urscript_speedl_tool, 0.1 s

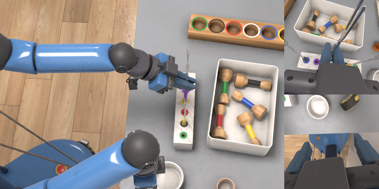R -50 1126 277, 0 100 0, 8 0 -100, 94. L 67 1193 552, 78 62 -6, -8 0 -100, 7. Camera 1376, -5 91 40, 100 5 0

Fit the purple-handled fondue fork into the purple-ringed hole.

speedl(in_tool([0.000, 0.000, 0.000, 0.00, 0.00, 0.00]), a=5) # right
rq_move(0) # right
speedl(in_tool([0.030, -0.072, -0.029, 0.00, 0.00, 0.00]), a=5) # left
rq_move(255) # left
